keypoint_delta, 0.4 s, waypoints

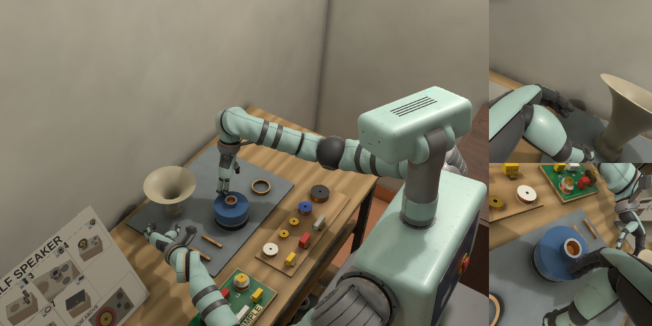R -46 1134 1085, 14 95 29, -42 32 -85, 65, tips 13 2 104, 16 80 105, 2 80 105. L -229 1163 944, 8 38 92, 100 0 -8, 53, tips 12 -6 105, 18 -72 105, 4 -72 105. Base. Camera 1236, -1 70 72, 100 1 0

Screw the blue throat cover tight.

R553506475479501505505499505t500501500i501495501m502500501 L501499500495501501504501500t500500500i500500500m500500500 B500500500
